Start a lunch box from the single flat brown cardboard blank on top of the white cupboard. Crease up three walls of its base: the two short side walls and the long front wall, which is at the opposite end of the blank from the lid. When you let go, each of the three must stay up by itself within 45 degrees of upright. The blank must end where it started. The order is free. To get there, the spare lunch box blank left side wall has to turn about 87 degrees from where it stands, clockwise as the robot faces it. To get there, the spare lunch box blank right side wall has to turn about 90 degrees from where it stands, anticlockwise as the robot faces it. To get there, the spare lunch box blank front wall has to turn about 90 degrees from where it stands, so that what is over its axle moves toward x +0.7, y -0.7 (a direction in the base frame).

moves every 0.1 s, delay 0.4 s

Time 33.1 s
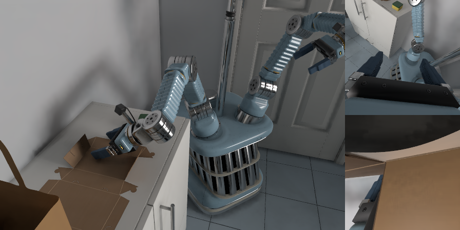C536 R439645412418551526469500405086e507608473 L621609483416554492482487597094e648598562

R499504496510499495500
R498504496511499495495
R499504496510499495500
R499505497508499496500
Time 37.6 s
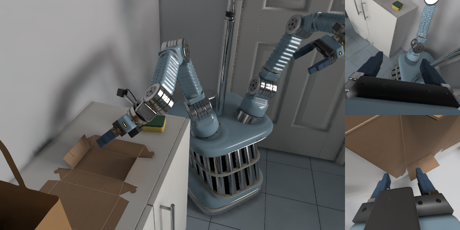C536 R443641416424564494474460412062e501600498 L620609483416554492482487597094e648598562

R502504506487500503500
R502505506494500502485
R502505506499500500500
R502505506
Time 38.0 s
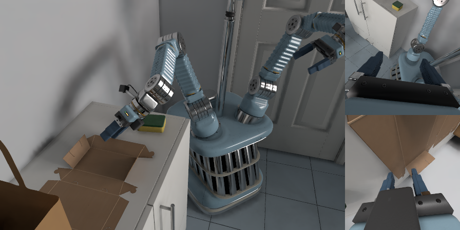C536 R444641417425561475476440424032e498599511 L620609483416554492482487597094e648598562

R501503505
hold
hold
R500499502501500500483
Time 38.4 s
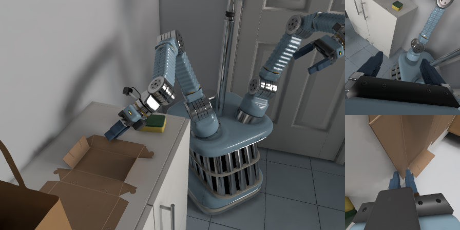C536 R445643419424559472477435427017e497599515 L620609483416554492482487597094e648598562

hold
R500499501500500500500
hold
hold
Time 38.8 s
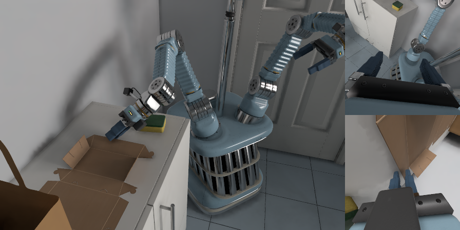C536 R445644420424559472477435427008e497599515 L620609483416554492482487597094e648598562

hold
R499497499503500499500
R498494496505500499500
R497491494505500498500
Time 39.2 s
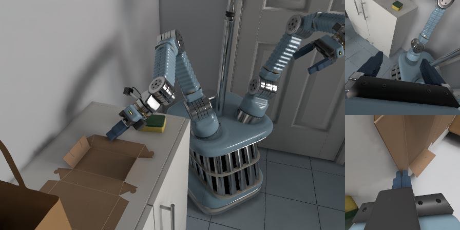C536 R445643420424558472477435428004e497599515 L620609483416554492482487597094e648598562

R497492494505500498500
R497492494505500498500
R497492494507501498500
R496493495511501497500
R496494495514500496500
